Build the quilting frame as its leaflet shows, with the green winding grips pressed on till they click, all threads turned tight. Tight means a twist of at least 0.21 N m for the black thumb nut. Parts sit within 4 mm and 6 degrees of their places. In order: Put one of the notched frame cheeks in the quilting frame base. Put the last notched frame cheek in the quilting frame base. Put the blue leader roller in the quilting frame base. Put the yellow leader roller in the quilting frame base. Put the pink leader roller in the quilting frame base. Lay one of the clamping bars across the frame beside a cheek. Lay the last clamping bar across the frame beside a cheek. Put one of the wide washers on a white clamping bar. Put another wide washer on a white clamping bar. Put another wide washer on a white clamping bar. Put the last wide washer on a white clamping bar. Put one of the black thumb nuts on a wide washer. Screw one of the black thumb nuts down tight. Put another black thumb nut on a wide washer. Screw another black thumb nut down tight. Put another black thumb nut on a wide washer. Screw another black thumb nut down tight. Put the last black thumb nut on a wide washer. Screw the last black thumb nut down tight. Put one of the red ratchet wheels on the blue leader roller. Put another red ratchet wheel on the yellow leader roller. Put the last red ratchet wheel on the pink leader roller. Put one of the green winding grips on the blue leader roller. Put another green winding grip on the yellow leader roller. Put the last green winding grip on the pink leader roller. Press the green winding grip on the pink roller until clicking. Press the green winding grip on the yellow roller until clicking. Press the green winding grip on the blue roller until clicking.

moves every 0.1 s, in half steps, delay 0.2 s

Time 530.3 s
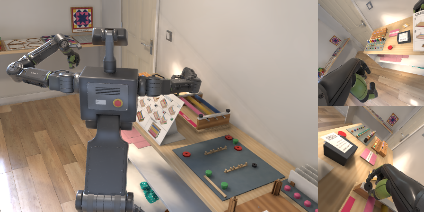C526 R543730779499600500452500588008t504529624i523561625m506544572r490541564l479540558e559673684 L377670722501600500475501403016t517474607i517431608m506456574r490460566l478461560e316658659

Rt509506499
Rt504499500i497502500
Rt503496500i499505500
Rt501495500i500506500
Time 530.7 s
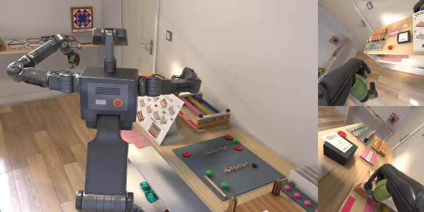C526 R543730779499600500452500588012t512526625i516563626m506544572r490541564l479540558e559673684 L377670722501600500474501403016t517474607i517431608m506456574r490460566l478461560e316658659

Rt496497500i505504500
Rt489501500i511499500
Rt485506500i515494500
Rt486509500i512492500
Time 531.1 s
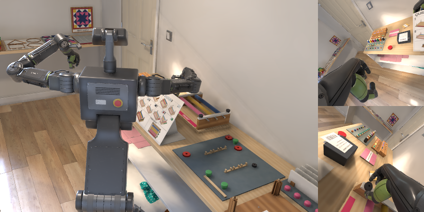C526 R543730779499600500452500588019t511522625i518568626m506544572r490541564l479540558e559673684 L377670722501600500475501403016t517474607i517431608m506456574r490460566l478461560e316658659

Rt494509499i505492499
Rt502509499i499492499
Rt507509499i495492498
Rt507505500i495494499
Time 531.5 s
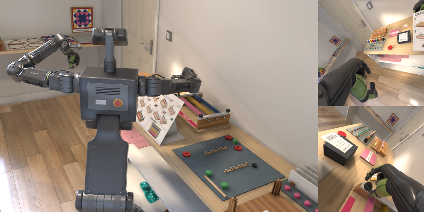C526 R543730779499600500452500588006t496531625i532560625m506544572r490541564l479540558e559673684 L377670722501600500475501403016t517474607i517431608m506456574r490460566l478461560e316658659

Rt506503500
Rt506502500i496497499
Rt508502500i496498499
Rt509502499i494498498
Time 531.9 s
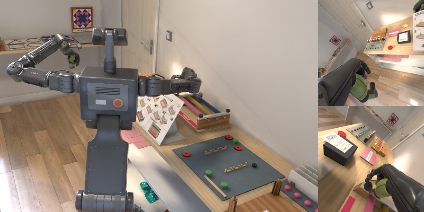C526 R543730779499600500452500588002t500533624i528557625m506544572r490541564l479540558e559673684 L377670722501600500475501403016t517474607i517431608m506456574r490460566l478461560e316658659

Rt510502499i493498498
Rt511503499i493498498
Rt511504499i494497498
Rt510506499i495496499
